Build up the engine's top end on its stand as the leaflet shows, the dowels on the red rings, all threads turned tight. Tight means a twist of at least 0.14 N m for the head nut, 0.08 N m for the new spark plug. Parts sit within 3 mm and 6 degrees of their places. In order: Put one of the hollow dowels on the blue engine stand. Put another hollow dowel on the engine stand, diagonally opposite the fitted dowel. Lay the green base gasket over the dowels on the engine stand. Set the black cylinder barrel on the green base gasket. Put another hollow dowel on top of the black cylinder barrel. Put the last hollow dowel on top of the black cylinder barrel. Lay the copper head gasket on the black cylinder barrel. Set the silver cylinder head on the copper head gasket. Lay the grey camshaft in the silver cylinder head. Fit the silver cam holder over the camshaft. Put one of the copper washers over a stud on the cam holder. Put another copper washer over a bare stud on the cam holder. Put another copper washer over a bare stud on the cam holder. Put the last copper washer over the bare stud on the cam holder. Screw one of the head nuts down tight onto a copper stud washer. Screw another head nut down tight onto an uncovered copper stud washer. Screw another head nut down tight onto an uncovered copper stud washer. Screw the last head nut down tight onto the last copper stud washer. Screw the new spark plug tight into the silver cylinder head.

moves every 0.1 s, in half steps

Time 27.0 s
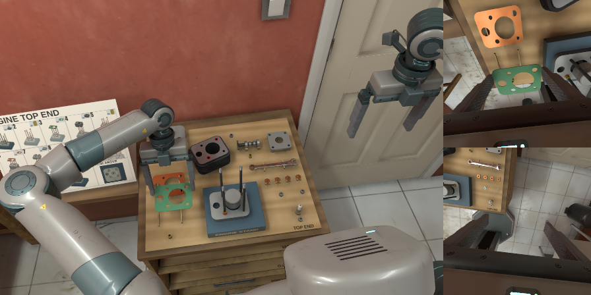C553 R585661379500600500599500512128e661610346 L452722375503595469599501511111e389654335

L555364496498500499500e532432524
L556366495e535430524
L561368496
L566372495
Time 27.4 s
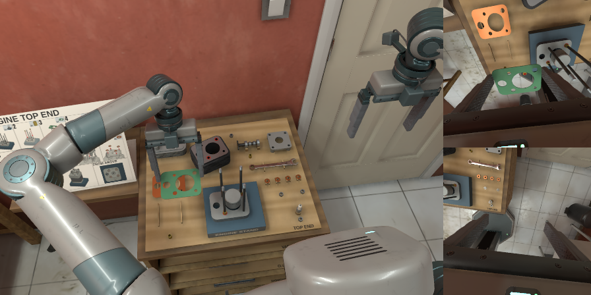C553 R585661378500600500599500512128e661610346 L460702375503595469599500511111e394643338

L578380497
L590392495
L609418495500498500500e575446550
L622448495e584454555
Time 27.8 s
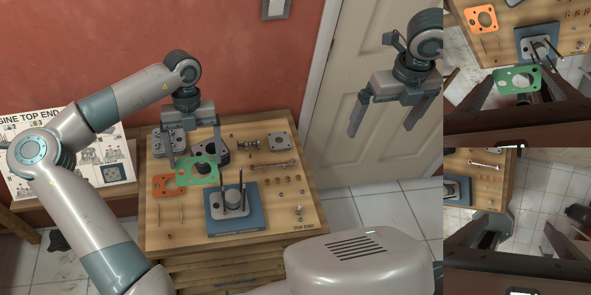C553 R585661378500600500599500512128e661610346 L474686375503595469599500512111e403633344

L624492495
L613530496
L581556497
L547564497
